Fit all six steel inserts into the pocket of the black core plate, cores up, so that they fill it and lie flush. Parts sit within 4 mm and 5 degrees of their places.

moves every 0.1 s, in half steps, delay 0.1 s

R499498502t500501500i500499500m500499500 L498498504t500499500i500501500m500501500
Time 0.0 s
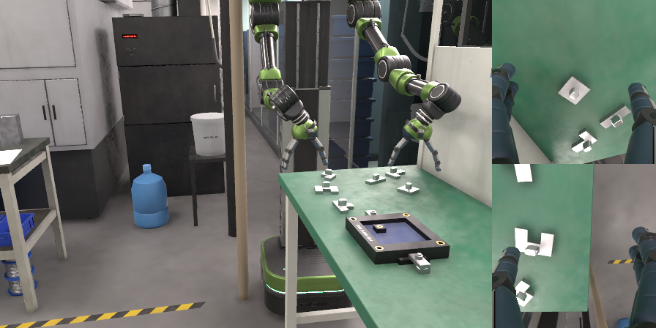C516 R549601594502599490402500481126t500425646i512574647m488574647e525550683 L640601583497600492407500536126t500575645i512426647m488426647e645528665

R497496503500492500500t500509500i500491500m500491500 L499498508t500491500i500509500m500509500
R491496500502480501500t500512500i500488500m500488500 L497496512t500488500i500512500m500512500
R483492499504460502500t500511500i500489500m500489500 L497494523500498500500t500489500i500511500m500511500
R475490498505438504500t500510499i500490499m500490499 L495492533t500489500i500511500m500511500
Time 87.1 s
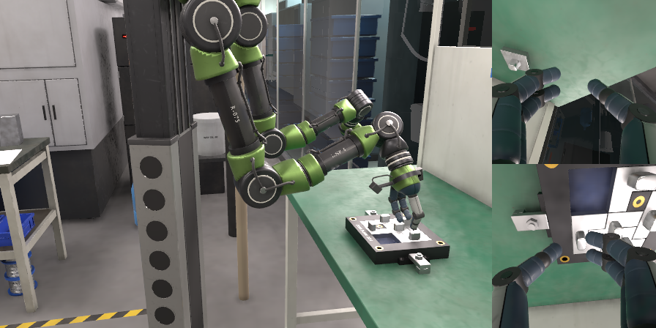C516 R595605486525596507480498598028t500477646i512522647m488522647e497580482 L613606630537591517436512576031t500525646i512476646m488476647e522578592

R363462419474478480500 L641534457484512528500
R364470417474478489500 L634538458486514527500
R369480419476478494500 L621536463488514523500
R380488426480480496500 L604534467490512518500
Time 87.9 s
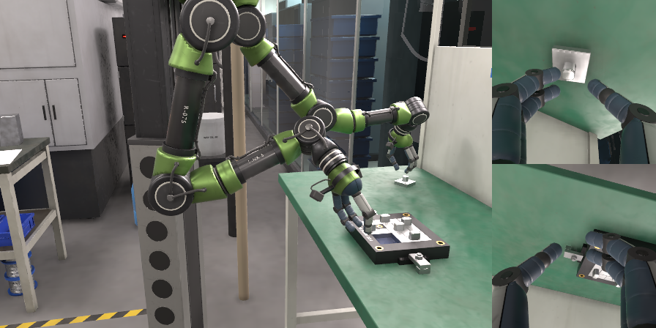C516 R560600465537593494462521590028t500477646i512522647m488522647e451577475 L646616620519598504442508581031t500525646i512476646m488476647e560558594

R493500495
hold
hold
hold
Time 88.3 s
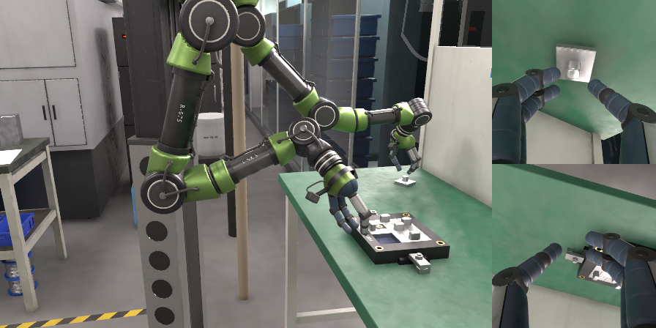C516 R560600464537593494462521590028t500477646i512522647m488522647e450577475 L647617619519598504443507582031t500525646i512476646m488476647e561558594

L497510501498502499500
L499524502
L500536500
L502536501500502500500t500495500i500504500m500504500
L500530500t500487500i500511500m500512500
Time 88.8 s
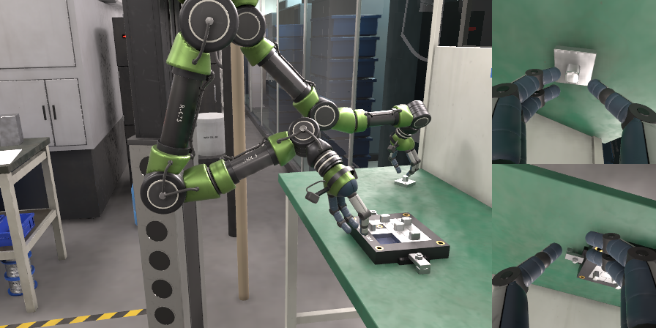C516 R560600464537593494462521590028t500477646i512522647m488522647e450577475 L647621620519598503443508582031t500525646i512476646m488476647e561557594

L498520499i500511500
L498510499t500494500i500510500m500507500
L496504498t500499499i500500499m500501499
Lt500488494i500507496m500508496
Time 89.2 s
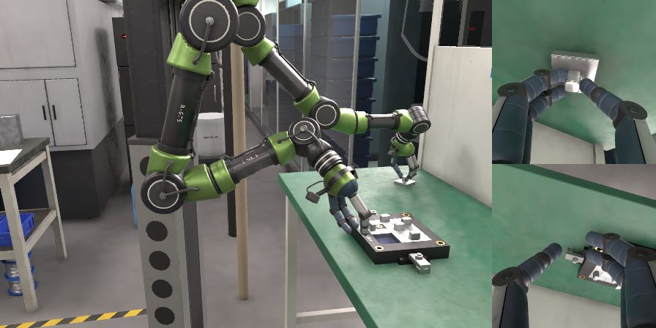C516 R560600464537593494462521590028t500477646i512522647m488522647e450577475 L648624620519598503444508582013t500515646i512485647m488485647e562557594

Lt500477488i500515493m500516493
Lt500470482i500522490m500523489
Li500522490m500523489
Lt500473484m500523489
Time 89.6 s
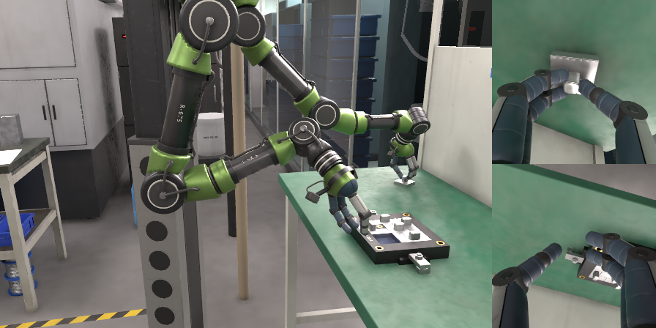C516 R560600464537593494462521590028t500477646i512522647m488522647e450577475 L647624620519598503444508582009t500512644i512486645m488486646e561557594

L498496499i500522490
L498492499
L498488499
L498476499
L498464499
L498454499
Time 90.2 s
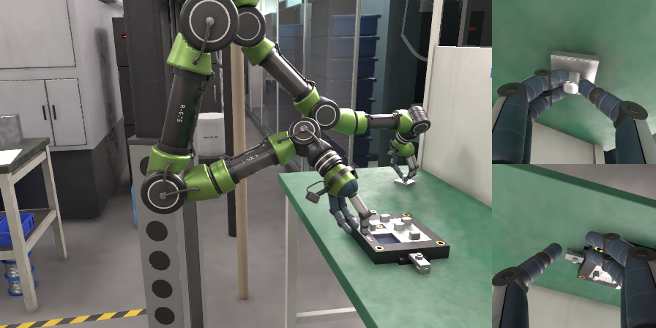C516 R560600464537593494462521590028t500477646i512522647m488522647e450577475 L647623620519598503444508582009t500512644i512486645m488486646e561557594

L496448498
L496452498
L498460499
L498474499
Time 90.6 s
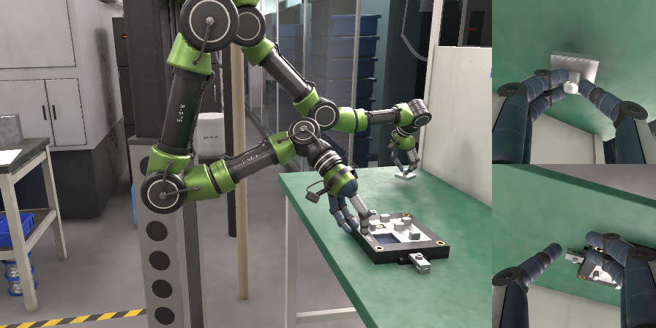C516 R560600464537593494462521590028t500477646i512522647m488522647e450577475 L647616620519598503444508582009t500512644i512486645m488486646e561558594

hold
hold
hold
L488490482500508500500
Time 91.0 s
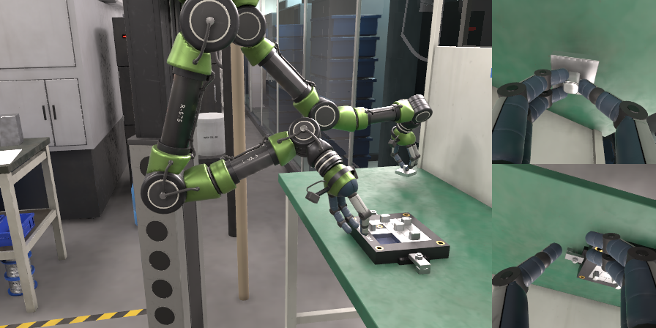C516 R560600464537593494462521590028t500477646i512522647m488522647e450577475 L647614620519598503444508582009t500512644i512486645m488486646e561558594

L478486460500518500500
L463480425498536499500
L451476396498548499500
L440474372497560501500
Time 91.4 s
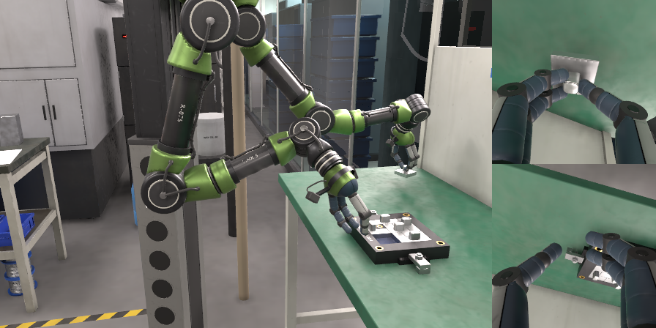C516 R560600465537593494462521590028t500477646i512522647m488522647e450577475 L643612610519598500457508590009t500512644i512486645m488486646e554564590

L434472360499566502500
L430472356499568502500
L430474354500570500500
L429478353499570502500t500474485i500523489
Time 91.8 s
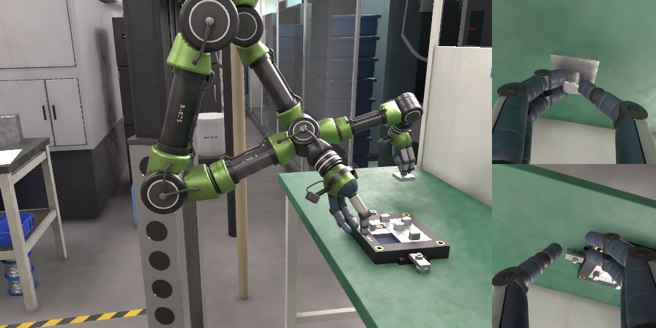C516 R560600464537593494462521590028t500477646i512522647m488522647e450577475 L632608587517598493493508599009t500512644i512486645m488486646e541572583

L431482352499570502500
L429484352499570502500
L431486352499570502500
L431490352497570501500
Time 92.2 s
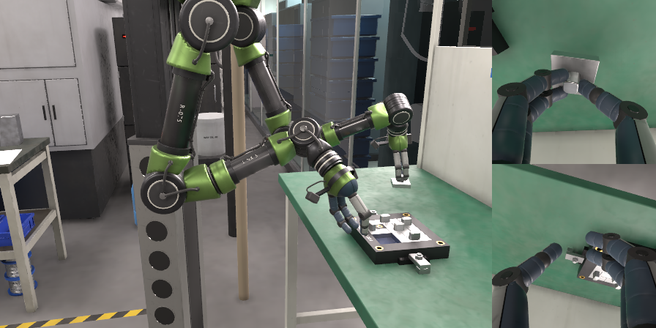C516 R560600464537593494462521590028t500477646i512522647m488522647e450577475 L621606564512598488531508595008t500512644i512486645m488486646e530576577

L431492352497570501500
L429496352497570501500
L431498352499572502500
L431502352499572502500
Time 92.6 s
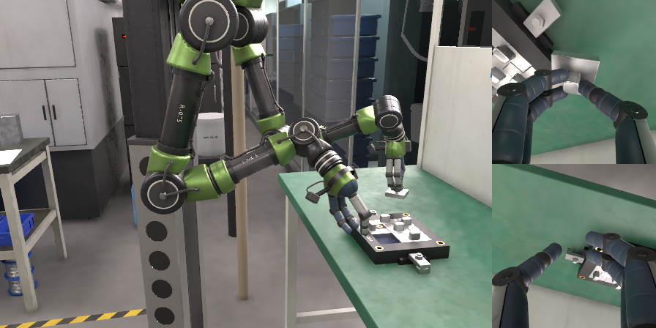C516 R560600464537593494462521590028t500477646i512522647m488522647e450577475 L610605540506598484565509575008t500512644i512486645m488487646e523577574

L431504352499570502500
L431504352499570502500
L431504352499570502500
L434504360499566502500
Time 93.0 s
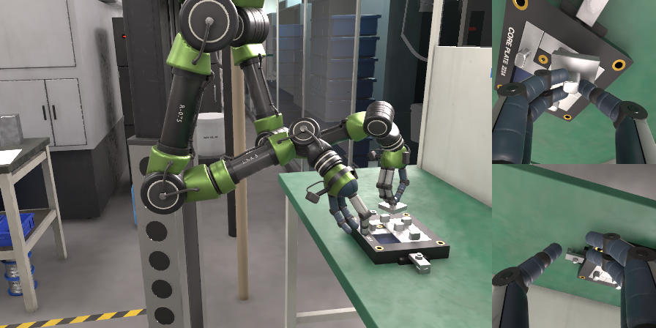C516 R560600464537593494462521590028t500477646i512522647m488522647e450577475 L599606516498599484589509544008t500512644i512486645m488487646e521577569

L440506372497560501500
L452508399498548499500
L464510428498536499500
L479506458t500475486m500523489
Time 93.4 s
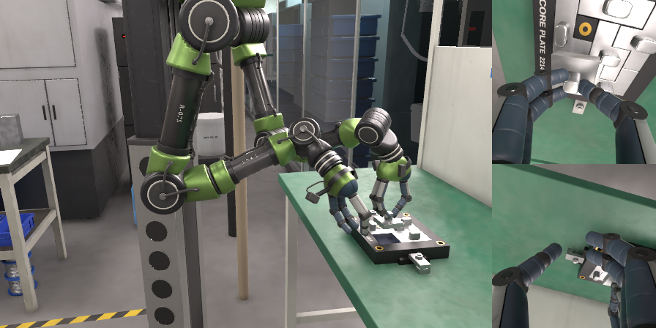C516 R560600464537593494462521590028t500477646i512522647m488522647e450577475 L590608497493599485598509516008t500512644i512486645m488487646e520576564

L490502483
hold
hold
hold
hold
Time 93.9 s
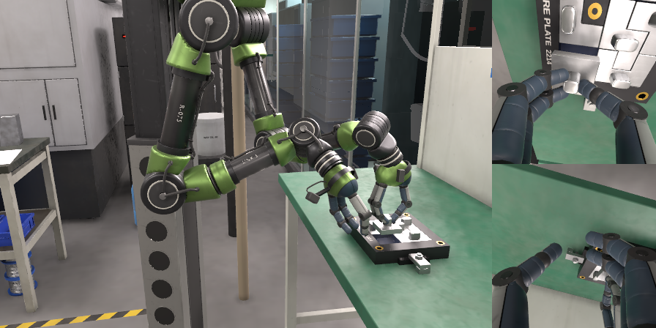C516 R560600464537593494462521590028t500477646i512522647m488522647e450577475 L589609495492599485599510512008t500512644i512486645m488487646e520576563

hold
L500496504
L499496506
hold
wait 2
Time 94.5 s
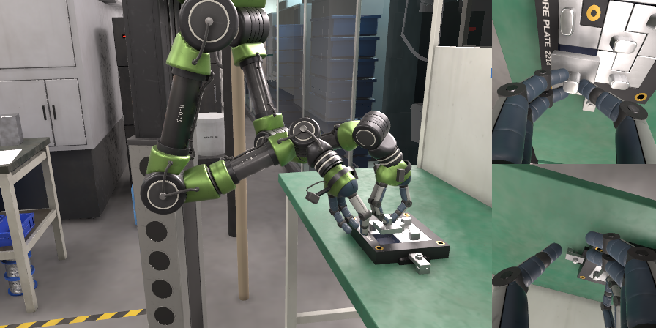C516 R560600464537593494462521590028t500477646i512522647m488522647e450577475 L589609495492599485599510512008t500512644i512486645m488487646e520576563

hold
L497506501499502502500
L500516500500500504500
L500522500
L500522500
L498520499499500502500
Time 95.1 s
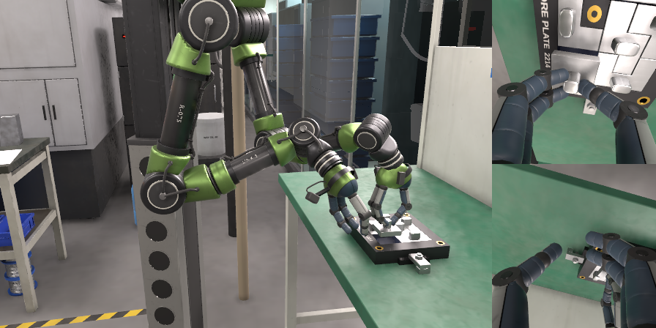C516 R560600464537593494462521590028t500477646i512522647m488522647e450577475 L589612495491598485599511512008t500512644i512486645m488487646e520576563

L497518501
L497516501
L498516504
L499514502
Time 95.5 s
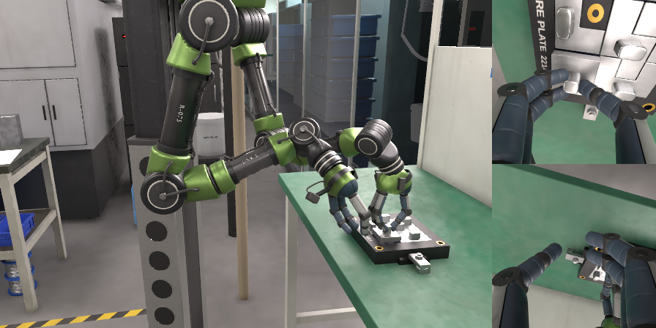C516 R560600464537593494462521590028t500477646i512522647m488522647e450577475 L589615495490598485598512512008t500512644i512486645m488487646e520576564

L499514502
L499514502
L499510502
L499506502
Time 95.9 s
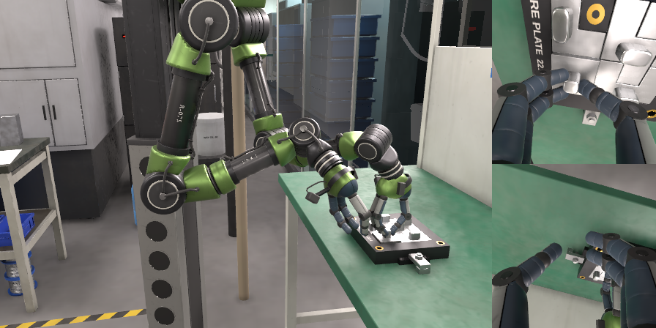C516 R560600464537593494462521590028t500477646i512522647m488522647e450577475 L589618495490598485598512512008t500512644i512486645m488487646e520576564

hold
Lt500475487i500524488m500523488
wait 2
L497500501t500487494i500513495m500512495
Lt500500499i500501500m500501500
Lt500502500i500499500m500499500
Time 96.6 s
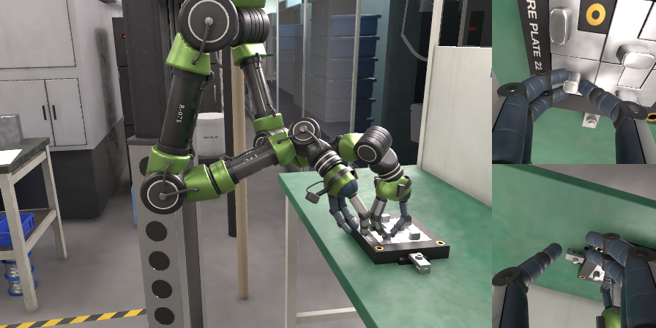C516 R559600464537593494462521590028t500477646i512522647m488522647e450577475 L589619495490598485599512512010t500513644i512485646m488487646e520576564

Lt500502500i500497500m500497500
L498500504t500503500i500497500m500496500
Lt500507500i500493500m500493500
Lt500509501i500493500m500492500
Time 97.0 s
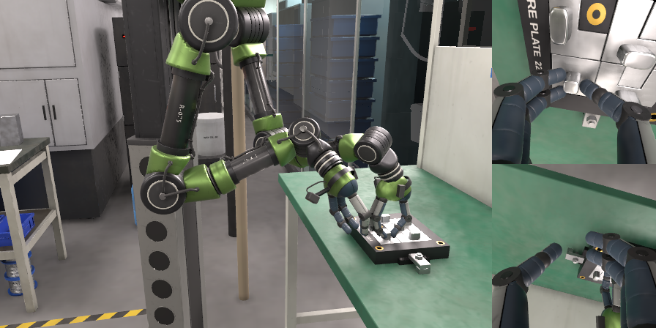C516 R560600464537593494462521590028t500477646i512522647m488522647e450577475 L589619495490598485598512512018t500517644i512481646m488482646e520576564

Lt500507501i500496500
Lt500505501m500497500
Li500500501
Lt500504502
hold
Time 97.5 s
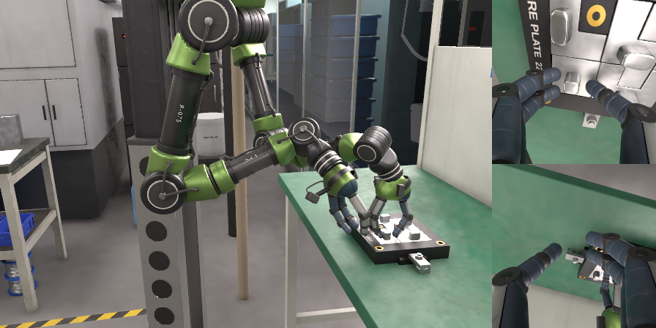C516 R559600464537593494462521590028t500477646i512522647m488522647e450577475 L589619495490598485599512512029t500523645i512477647m488477646e520576564

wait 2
L499492502t500504501
L499474502
L499456508t500504501
L496440520499496497500t500499500
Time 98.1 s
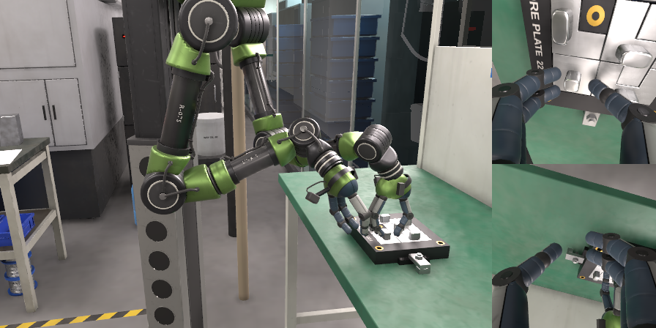C516 R560600464537593494462521590028t500477646i512522647m488522647e450577475 L589616495490598485599512512032t500527646i512477647m488477646e520576564

L489434545494490489500t500503500i500495500m500495501
R497498503 L483434580487482479500t500502499
L477436612481474468500
L473438637476468459500m500498500
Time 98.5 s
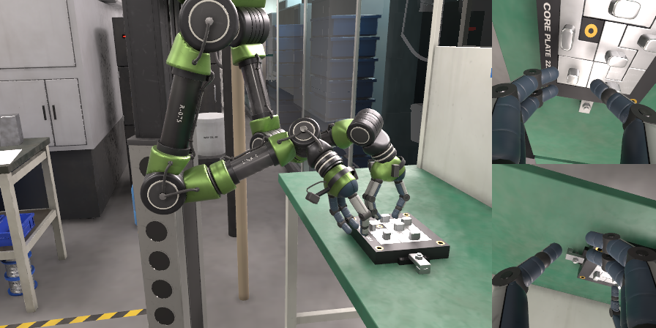C516 R560600464537593494462521590028t500477646i512522647m488522647e450577475 L588606505501598479598504520039t500528646i512473647m488473647e513579572

L470440648479466458500
L471442653485464463500
L472448654494462473500
L475454653504460486500
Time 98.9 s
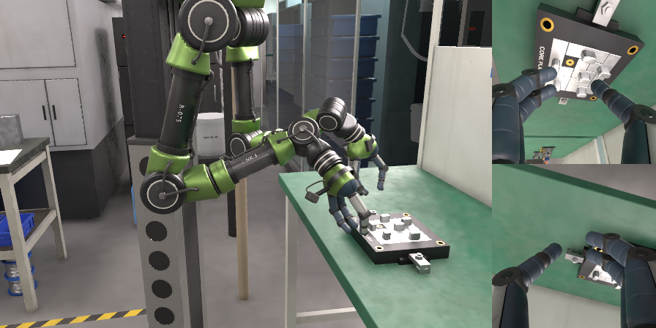C516 R559600464537593494462521590028t500477646i512522647m488522647e450577475 L584596529525593472591487539039t500529646i512472647m488472647e495582590

L474464655511460496500
L474470655516460503500
L473480652516460503500
L475486644513462499500
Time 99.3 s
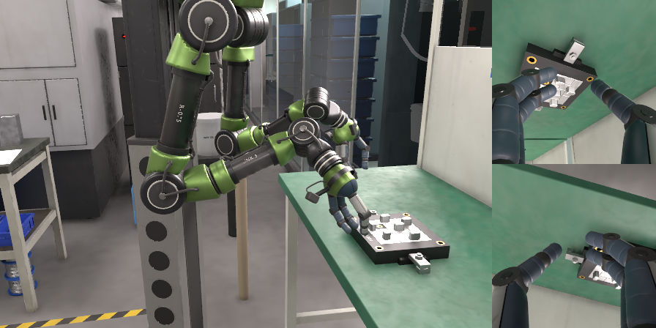C516 R559600464537593494462521590028t500477646i512522647m488522647e450577475 L581591554532593484580483557039t500529646i512472647m488472647e485580596

L479492624509468495500
L482496597507474494500
L488498562504482495500
L494500534
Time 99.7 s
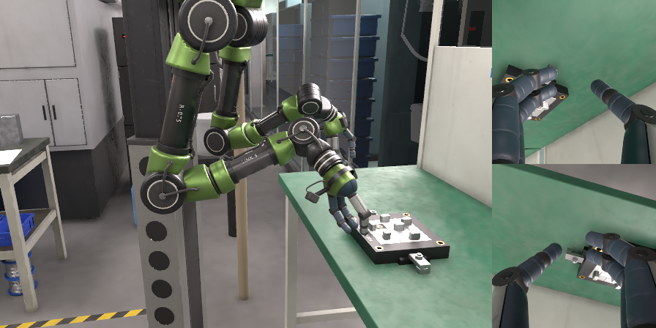C516 R559600464537593494462521590028t500477646i512522647m488522647e450577475 L578590571536593492570479568039t500529646i512472647m488472647e476578598

hold
hold
hold
hold
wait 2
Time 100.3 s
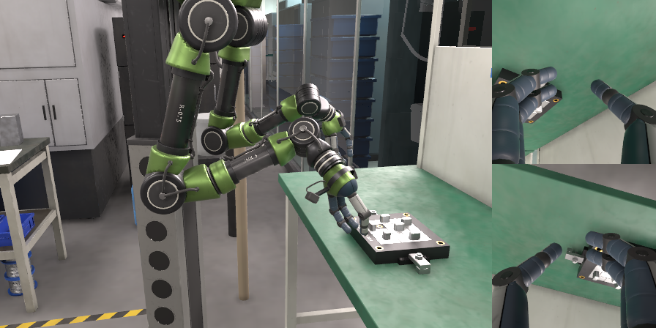C516 R559600464537593494462521590028t500477646i512522647m488522647e450577475 L578590573536593494569478569039t500529646i512472647m488472647e475578598

L499500497
hold
hold
hold
hold
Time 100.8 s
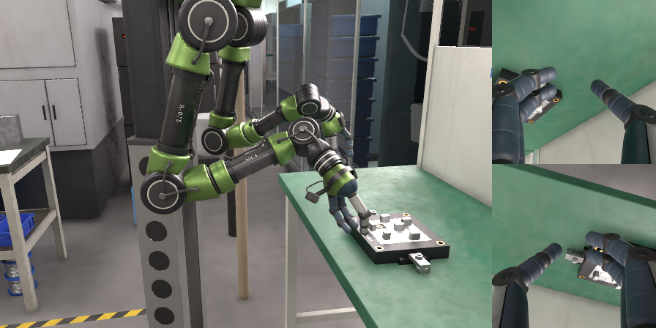C516 R559600464537593494462521590028t500477646i512522647m488522647e450577475 L578590573536593494569478569039t500529646i512472647m488472647e475578598

hold
hold
hold
hold
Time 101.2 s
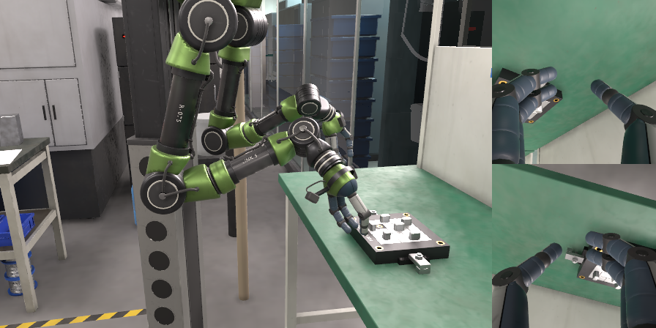C516 R559600464537593494462521590028t500477646i512522647m488522647e450577475 L578590573536593494569478569039t500529646i512472647m488472647e475578598

hold
hold
hold
hold
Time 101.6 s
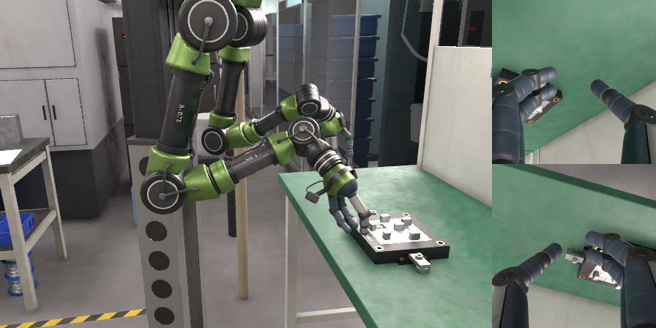C516 R559600464537593494462521590028t500477646i512522647m488522647e450577475 L578590573536593494569478569039t500529646i512472647m488472647e475578598

done
